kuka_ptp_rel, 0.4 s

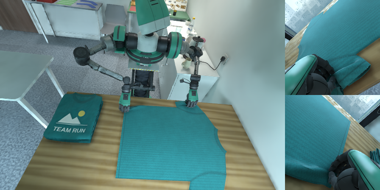R joints 92 51 -108 127 -147 72 -89, 447 -111 13, 0 0 -100, 100 0 0, 0, tips 17 49 116, 20 61 123, 4 63 122, -12 68 122, -28 69 109. L joints -46 53 37 136 46 -55 22, 359 371 14, 0 0 -100, -100 0 0, 0, tips 16 -50 115, 20 -62 123, 4 -61 122, -12 -67 122, -28 -69 109. Torso joints 222. Base. Camera 992 -67 829, -64 6 -76, -2 99 10

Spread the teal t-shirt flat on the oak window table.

R: PTP_REL {A1 -0.02, A2 -0.62, A3 0.15, A4 -1.38, A5 0.70, A6 -0.55, A7 -0.66}
R: SET_thumb({thumb_x -3.2, thumb_y -15.8, thumb_z 11.0})
R: SET_index({index_x -0.4, index_y 5.3, index_z 3.9})
R: SET_middle({middle_x -0.1, middle_y 0.6, middle_z 2.3})
R: SET_ring({ring_x 0.0, ring_y -5.7, ring_z 0.1})
R: SET_little({little_x -0.1, little_y -6.8, little_z 0.0})
L: PTP_REL {A1 0.89, A2 0.79, A3 -0.99, A4 -0.76, A5 -0.28, A6 0.37, A7 0.51}
L: SET_thumb({thumb_x -3.3, thumb_y 17.4, thumb_z 12.8})
L: SET_index({index_x 0.4, index_y -7.4, index_z 5.3})
L: SET_middle({middle_x -0.1, middle_y -1.1, middle_z 2.6})
L: SET_ring({ring_x 0.0, ring_y 5.0, ring_z 0.1})
L: SET_little({little_x 0.8, little_y 5.7, little_z 0.0})
